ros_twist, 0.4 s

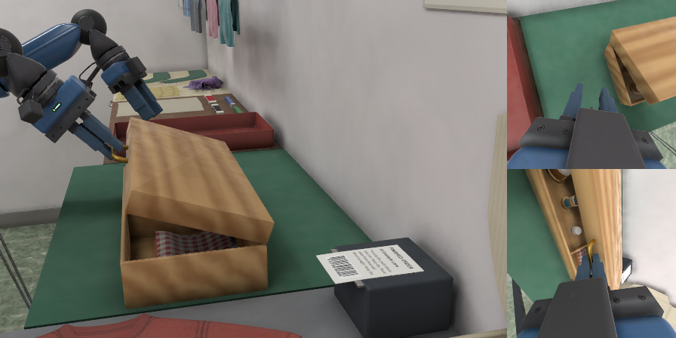R 388 -128 927, 69 -1 -73, 73 1 69, 8. L 456 191 916, 52 -25 -82, -43 -90 0, 33. Base. Camera 453 -1056 1177, 17 94 -31, 98 -19 -3

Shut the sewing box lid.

right_twist: {linear: {x: -0.032, y: 0.000, z: -0.098}, angular: {x: 0.00, y: -0.12, z: 0.00}}
right_gripper: {position: 0.000}
left_twist: {linear: {x: 0.000, y: 0.000, z: 0.000}, angular: {x: 0.00, y: 0.00, z: 0.00}}
left_gripper: {position: 0.033}
cmd_vel: {linear: {x: 0.000, y: 0.000}, angular: {z: 0.000}}
